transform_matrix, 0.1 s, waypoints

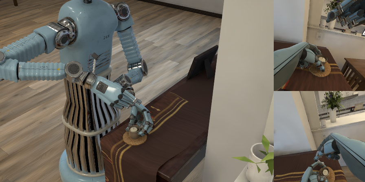R 489 -190 195, 13 76 -64, 98 -18 0, 13, tips 17 63 127, 16 116 128, 7 69 82, -9 63 72, -20 61 62. L 488 -186 34, 12 -76 -63, -99 -11 -6, 44, tips 17 -59 128, 26 -121 128, 7 -119 128, -9 -65 58, -21 -62 51. Camera 1172 -971 875, -55 65 -53, 77 64 -2
right matrix: 0.116 0.984 0.132 0.489 0.630 -0.176 0.757 -0.190 0.768 -0.005 -0.640 0.195; gripper: 0.013; thumb: 0.017 0.063 0.127; index: 0.016 0.116 0.128; middle: 0.007 0.069 0.082; ring: -0.009 0.063 0.072; little: -0.020 0.061 0.062
left matrix: 0.027 -0.993 0.119 0.488 -0.636 -0.109 -0.764 -0.186 0.772 -0.055 -0.634 0.034; gripper: 0.044; thumb: 0.017 -0.059 0.128; index: 0.026 -0.121 0.128; middle: 0.007 -0.119 0.128; ring: -0.009 -0.065 0.058; little: -0.021 -0.062 0.051

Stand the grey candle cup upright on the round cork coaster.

right thumb: 0.017 0.062 0.127; ring: -0.009 0.062 0.071
left matrix: 0.028 -0.992 0.122 0.488 -0.636 -0.111 -0.764 -0.187 0.771 -0.056 -0.634 0.034; gripper: 0.030; thumb: 0.017 -0.061 0.128; index: 0.026 -0.118 0.127; middle: 0.007 -0.117 0.127; ring: -0.010 -0.065 0.058
